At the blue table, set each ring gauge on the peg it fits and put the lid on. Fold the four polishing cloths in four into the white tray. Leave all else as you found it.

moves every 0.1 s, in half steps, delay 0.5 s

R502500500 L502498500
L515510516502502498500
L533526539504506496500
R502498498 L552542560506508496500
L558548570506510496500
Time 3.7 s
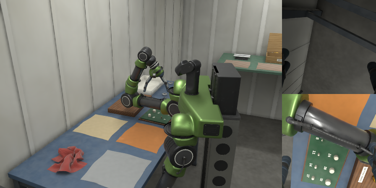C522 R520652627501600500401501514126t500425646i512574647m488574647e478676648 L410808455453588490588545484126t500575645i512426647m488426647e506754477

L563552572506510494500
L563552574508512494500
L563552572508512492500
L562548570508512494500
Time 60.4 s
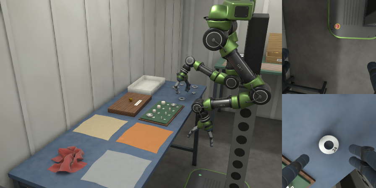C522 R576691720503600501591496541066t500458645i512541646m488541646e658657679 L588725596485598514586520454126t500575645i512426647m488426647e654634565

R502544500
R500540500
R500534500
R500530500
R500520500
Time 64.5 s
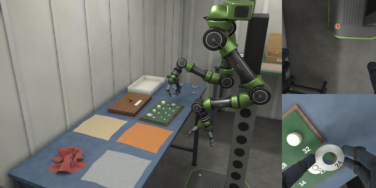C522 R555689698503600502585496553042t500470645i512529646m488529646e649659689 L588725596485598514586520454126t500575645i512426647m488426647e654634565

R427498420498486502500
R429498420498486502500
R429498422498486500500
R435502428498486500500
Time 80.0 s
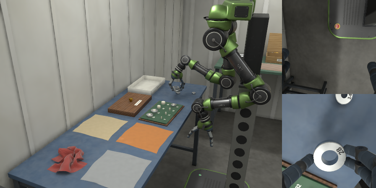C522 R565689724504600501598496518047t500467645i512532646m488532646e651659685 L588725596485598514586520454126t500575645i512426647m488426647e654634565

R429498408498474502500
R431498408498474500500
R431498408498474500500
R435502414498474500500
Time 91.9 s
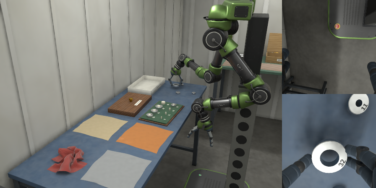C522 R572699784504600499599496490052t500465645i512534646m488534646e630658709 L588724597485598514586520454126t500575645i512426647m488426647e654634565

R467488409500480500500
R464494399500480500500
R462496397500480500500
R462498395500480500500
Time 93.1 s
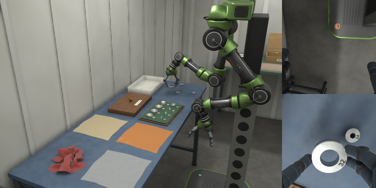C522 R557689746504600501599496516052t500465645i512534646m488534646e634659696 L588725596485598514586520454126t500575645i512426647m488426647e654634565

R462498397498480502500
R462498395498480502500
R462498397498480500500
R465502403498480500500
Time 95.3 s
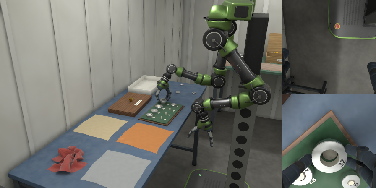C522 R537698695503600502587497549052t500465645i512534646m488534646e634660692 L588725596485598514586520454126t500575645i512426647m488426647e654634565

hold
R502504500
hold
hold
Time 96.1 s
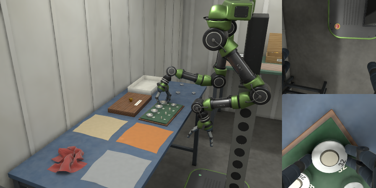C522 R537702695503600502587496549052t500465645i512534646m488534646e635660692 L588725596485598514586520454126t500575645i512426647m488426647e654634565

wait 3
Rt500510499i500491499m500492499
Rt500503500i500497500m500497500
Rt500499500i500501500m500501500
Rt500498500i500502500m500502500
Rt500497500i500504500m500504500
Rt500496500i500504500m500504500
Rt500493500i500507500m500507500
Rt500492500
Rt500493500
Rt500498500
Rt500501500
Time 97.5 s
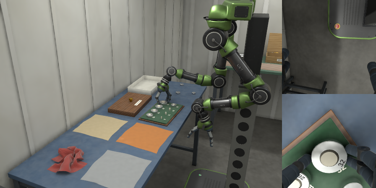C522 R537702695503600502587496549057t500462645i512536646m488536647e635660692 L588725596485598514586520454126t500575645i512426647m488426647e654634565

hold
hold
R500478500
R502456500
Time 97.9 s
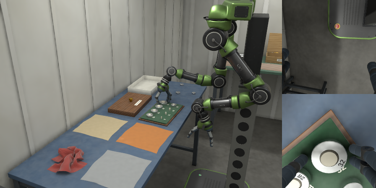C522 R537702695503600502587497549071t500454645i512542646m488542647e635660692 L588725596485598514586520454126t500575645i512426647m488426647e654634565

R502440502t500501500
R504440506
R511448518500502500500
R519456531500506498500t500501500i500499500m500499500
R532470549500510498500t500505500i500497500m500497500
R540480565500514500500t500503500i500498500m500498500
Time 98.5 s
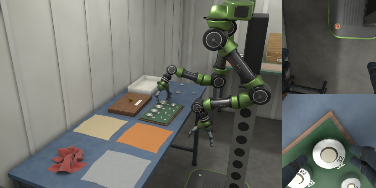C522 R537698695503600502587497549071t500455645i512542646m488543647e635660692 L588725596485598514586520454126t500575645i512426647m488426647e654634565

R547490578500518500500t500505500i500497500m500497500
R551496586500518500500t500501500i500499500m500499500
R553500588500518498500
R553500590502518500500t500501500
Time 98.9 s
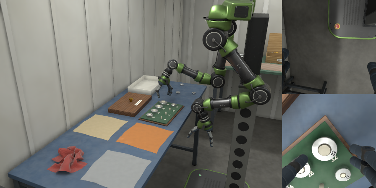C522 R539689698503600502588497548069t500456645i512542646m488542647e634660693 L588725596485598514586520454126t500575645i512426647m488426647e654634565

R553500590502520498500t500501500i500499500m500499500
R553500590502520500500i500499500
R553500590502518500500t500504500i500497500m500497500
R555500590500518500500t500502500
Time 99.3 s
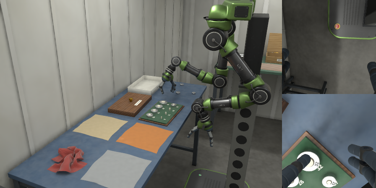C522 R547688712503600501592497539063t500460645i512540646m488540647e638660692 L588725596485598514586520454126t500575645i512426647m488426647e654634565

R553500590500518498500t500504500i500497500m500497500
R553500590502518498500t500501500
R553500590502518498500t500504500i500497500m500497500
R551502584502518498500t500499500i500499500m500499500
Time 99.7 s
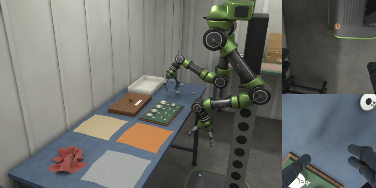C522 R557688727503600501596497527062t500461645i512539647m488539647e641660691 L588725596485598514586520454126t500575645i512426647m488426647e654634565

R538514565502514500500
R523524539
R511522518
R504512506
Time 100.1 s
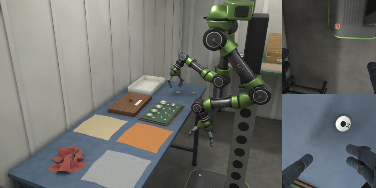C522 R566688743503600500598497517056t500464645i512536647m488537647e641660690 L588725596485598514586520454126t500575645i512426647m488426647e654634565

hold
hold
hold
hold
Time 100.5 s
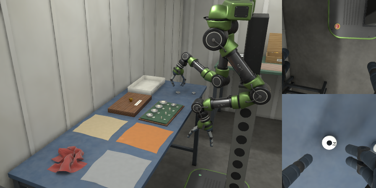C522 R572690753503600500599497510055t500463645i512535647m488536647e640660691 L588724596485598514586520454126t500575645i512426647m488426647e654634565

hold
hold
R498498498
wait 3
R502520500
R502540500
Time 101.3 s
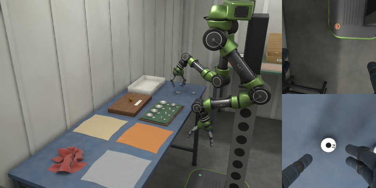C522 R573691754503600501599497510055t500463645i512535647m488536647e640660691 L588725596485598514586520454126t500575645i512426647m488426647e654634565

R502552500498502498500
R502550500
R500544500
R502540500
R500534500
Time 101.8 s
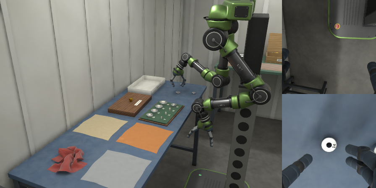C522 R572692754503600501599497510055t500463645i512535647m488536647e640660691 L588725596485598514586520454126t500575645i512426647m488426647e654634565

R502530498
R500520498
hold
R500502500
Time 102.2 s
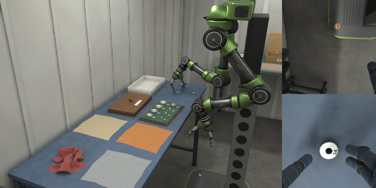C522 R573701754504600500600496509055t500463645i512535647m488536647e641660690 L588725596485598514586520454126t500575645i512426647m488426647e654634565

hold
hold
hold
Rt500504500i500496500m500496500
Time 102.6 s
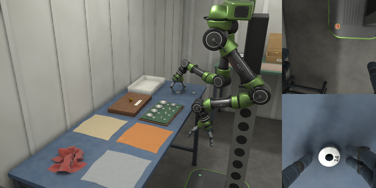C522 R573706754504600500600496509055t500463645i512535647m488536647e642660689 L588725596485598514586520454126t500575645i512426647m488426647e654634565

Rt500512500i500488500m500488500
Ri500488500m500488500
Rt500512500i500488500m500488500
Rt500501500i500499500m500498500
Rt500505499i500497499m500496499
Rt500509497i500493498m500493498
Rt500513496i500491497m500491497
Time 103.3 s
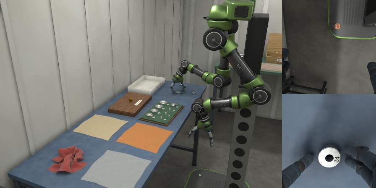C522 R573706754504600500600496509048t500467645i512532647m488532647e642660689 L588725596485598514586520454126t500575645i512426647m488426647e654634565

Rt500511496
Rt500512496i500490497m500490497
hold
Rt500511497
hold
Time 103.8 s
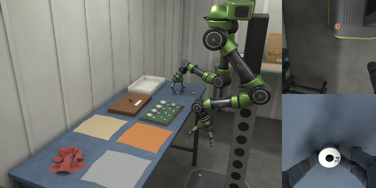C522 R573706754504600500600496509030t500476645i512523646m488523647e642660689 L588725596485598514586520454126t500575645i512426647m488426647e654634565

hold
R500474500
R500450498
R500432498
R498432492
R495438482500498500500
R491448468500494500500
R486460448500486500500
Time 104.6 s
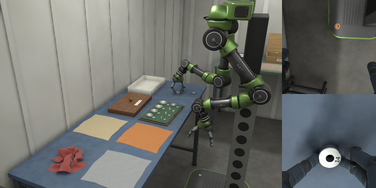C522 R573705754504600500600496509029t500477645i512523646m488523646e642660689 L588725596485598514586520454126t500575645i512426647m488426647e654634565

R480472431500478500500
R475484413500472500500
R473492401500470500500
R470496393498470502500
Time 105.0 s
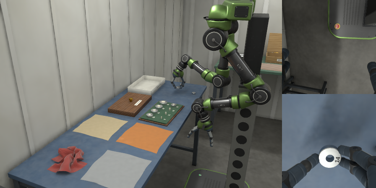C522 R572693752504600500599496509029t500477645i512523646m488523646e641660690 L588725596485598514586520454126t500575645i512426647m488426647e654634565

R470498389498468502500
R468498389498468502500
R468500389500468500500
R468500391498470500500
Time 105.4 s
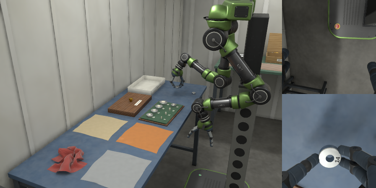C522 R568689740504600501597496522029t500477645i512523646m488523646e643660689 L588725596485598514586520454126t500575645i512426647m488426647e654634565

R468500391498470500500
R468498389498470502500
R468498389498468502500
R468498389498468502500
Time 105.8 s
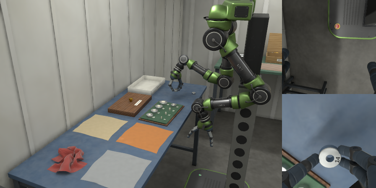C522 R563689721503600502591496540029t500477645i512523646m488523646e648659687 L588725596485598514586520454126t500575645i512426647m488426647e654634565

R468500389498468500500
R468500389498470500500
R466500391498470500500
R468502397498470502500
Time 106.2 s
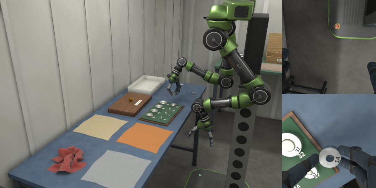C522 R557689702503600503583496556029t500477645i512523646m488523646e649659689 L588725596485598514586520454126t500575645i512426647m488426647e654634565

R473508409498470502500
R480518431498478500500
R486528452498488500500
R493538476
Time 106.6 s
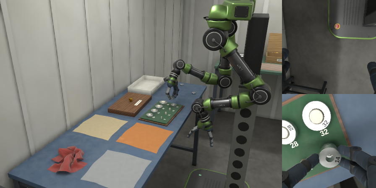C522 R552689683502600503571496571029t500477645i512523646m488523646e645660691 L588725596485598514586520454126t500575645i512426647m488426647e654634565

R498542490
R500532498
hold
hold
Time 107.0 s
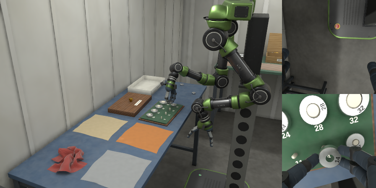C522 R547691669502600503559496581029t500477645i512523646m488523646e638660692 L588725596485598514586520454126t500575645i512426647m488426647e654634565

hold
hold
R502502500
R504504500
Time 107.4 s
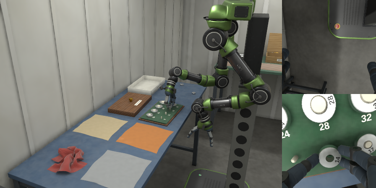C522 R546697666502600503558497582029t500477645i512523646m488523646e638660691 L588725596485598514586520454126t500575645i512426647m488426647e654634565

R504508500
R504510500
R502512500
R502512500
R500512500
R500512500
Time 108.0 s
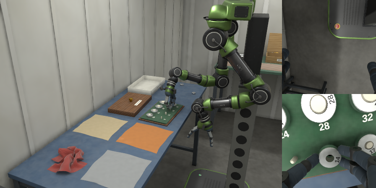C522 R546698666502600503558497581029t500477645i512523646m488523646e639660692 L588725596485598514586520454126t500575645i512426647m488426647e654634565

R500512500
R500510500
hold
hold
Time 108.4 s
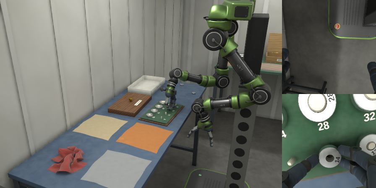C522 R547700666502600503558497581029t500477645i512523646m488523646e640660692 L588725596485598514586520454126t500575645i512426647m488426647e654634565

R502500502
hold
hold
hold
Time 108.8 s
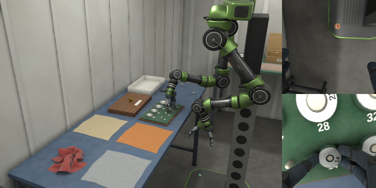C522 R547702666502600503558497582029t500477645i512523646m488523646e640660692 L588725596485598514586520454126t500575645i512426647m488426647e654634565

R500500500
Rt500506499i500495499m500495499
Rt500501500i500499500m500499500
Rt500499500i500502500m500502500
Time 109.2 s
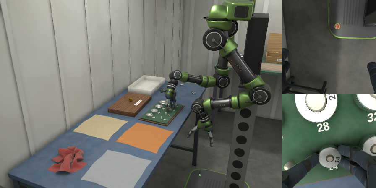C522 R547703666502600503558497582029t500477645i512523646m488523646e640660692 L588725596485598514586520454126t500575645i512426647m488426647e654634565

Rt500497500i500503500m500503500
Rt500496500i500504500m500504500
Rt500493500i500506500m500507500
Rt500492500
Rt500493500i500504500m500504500
Rt500495500
